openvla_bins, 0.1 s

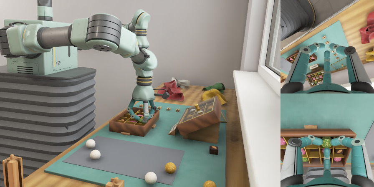R 9 110 1035, -4 97 22, -75 12 -65, 24, tips 0 -22 132, 16 9 133, -17 9 133. L -2 -157 1382, -3 98 22, 31 -20 93, 15, tips 0 15 147, 14 -8 147, -13 -8 147. Base. Camera 384, 4 -97 -22

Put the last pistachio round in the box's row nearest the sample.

128 128 128 128 128 128 49 128 127 128 129 129 128 127 129 128 128 128 128 128 128 128 27 128 128 128 128 128 128 128 128 128 128 128 128
